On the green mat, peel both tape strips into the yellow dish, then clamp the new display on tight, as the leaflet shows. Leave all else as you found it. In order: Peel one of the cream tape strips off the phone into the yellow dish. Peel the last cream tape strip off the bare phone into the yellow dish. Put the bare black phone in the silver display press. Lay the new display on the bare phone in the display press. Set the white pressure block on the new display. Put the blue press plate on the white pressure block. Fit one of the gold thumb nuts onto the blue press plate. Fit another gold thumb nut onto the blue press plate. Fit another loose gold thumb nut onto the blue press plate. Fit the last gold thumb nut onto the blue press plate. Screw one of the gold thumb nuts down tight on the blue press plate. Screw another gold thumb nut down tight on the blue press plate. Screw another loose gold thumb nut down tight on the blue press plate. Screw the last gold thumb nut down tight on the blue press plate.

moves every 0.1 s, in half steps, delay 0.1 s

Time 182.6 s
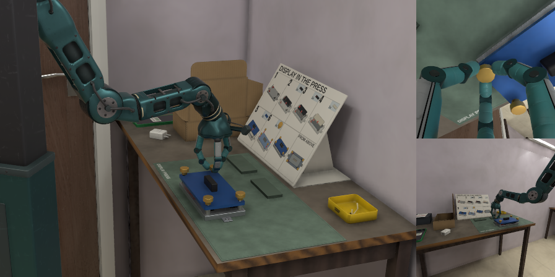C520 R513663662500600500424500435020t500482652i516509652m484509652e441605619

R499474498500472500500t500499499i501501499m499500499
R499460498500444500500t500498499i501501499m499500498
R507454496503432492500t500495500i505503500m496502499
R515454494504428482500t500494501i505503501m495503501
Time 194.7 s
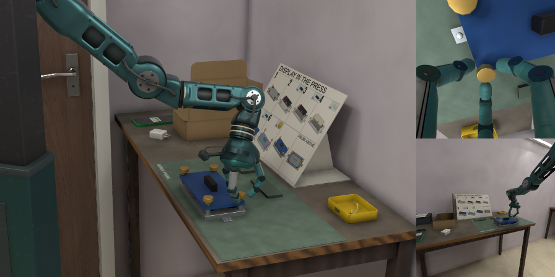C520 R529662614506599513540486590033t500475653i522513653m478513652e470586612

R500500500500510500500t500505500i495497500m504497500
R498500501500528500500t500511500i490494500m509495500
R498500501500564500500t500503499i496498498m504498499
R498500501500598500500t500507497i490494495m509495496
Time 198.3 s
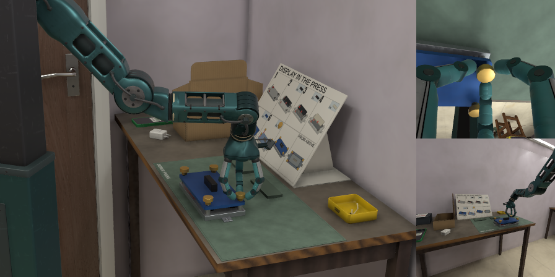C520 R529663615503599485514485402029t500477651i519511651m480511652e464593603

R497500499501376502500t500498501i502501501
R498498501500376500500m499501500
R500498500500376500500
R500498500500376500500
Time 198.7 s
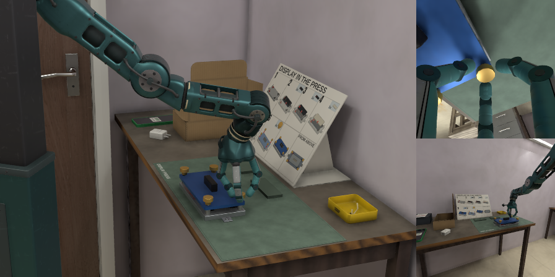C520 R529663615514599494590485460032t500475652i521512652m479512652e475582606

R499498498500376500500
R499500498498376501500
R500498500498376501500
R500498500498376501500
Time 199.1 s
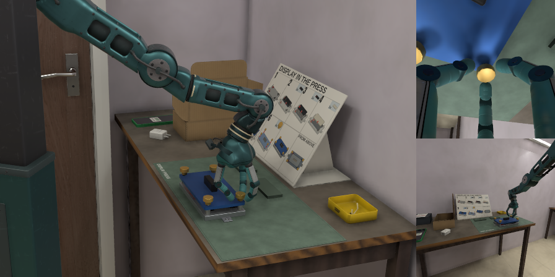C520 R529663614513599506592486536033t500475652i521512652m479512652e477579609

R500500500500376500500
R503500501499376498500
R503500501499376498500
R500500500499376498500
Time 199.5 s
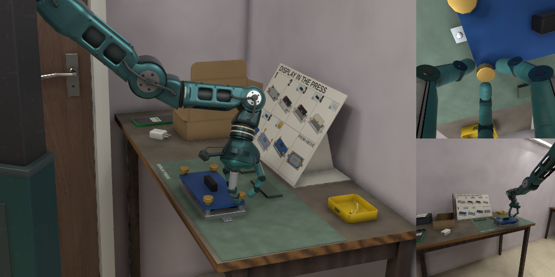C520 R529662615502599514519485597033t500475652i521512652m478512652e468589612

R500502500500376500500
R501502502500376500500
R501500502499376498500
R501500502501378497500
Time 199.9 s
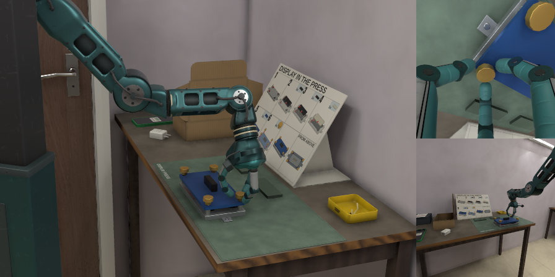C520 R529663615491599512444485582033t500475652i521512652m478512652e461595611

R500500500502378499500
R500500500500382500500
R500500500499420498500
R502500499501466497500
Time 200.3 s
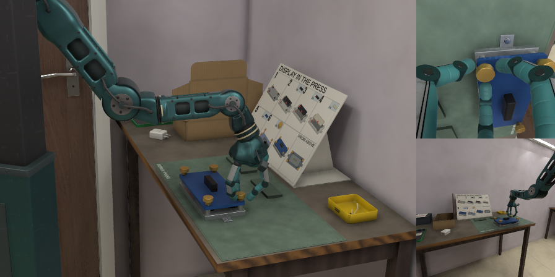C520 R529663615485599501402485513033t500475652i521512652m478512652e455599608

hold
hold
hold
hold
R498500501500510500500t500504500i497498500m503498500
